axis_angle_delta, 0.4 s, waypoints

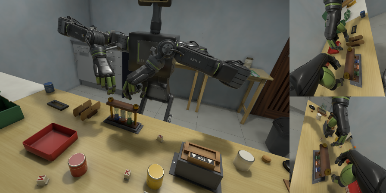R 434 -65 182, 0 0 -100, 62 79 -1, 35, tips 15 22 124, 24 72 125, 6 72 125, -10 40 66, -22 39 60. L 432 67 183, -1 0 -100, -57 82 0, 36, tips 15 -21 124, 23 -72 126, 7 -72 126, -10 -40 66, -21 -39 59. Base. Camera 913 278 466, -83 -29 -48, -37 93 7

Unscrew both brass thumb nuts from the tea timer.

right position: -1.5 -0.1 -4.4; rotation: -0.01 0.02 -1.00 1.3; gripper: 3.6; thumb: 0.0 0.0 0.0; index: 0.0 0.0 0.0; middle: 0.0 0.0 0.0; ring: 0.0 0.0 0.1; little: 0.0 0.0 0.0
left position: -0.8 0.2 -4.8; rotation: 0.01 0.08 -1.00 1.2; gripper: 3.6; thumb: 0.0 0.0 0.0; index: 0.0 0.0 0.0; middle: 0.0 0.0 0.0; ring: 0.0 0.0 0.0; little: 0.0 0.0 0.0
base: 0.0 0.0 0.0
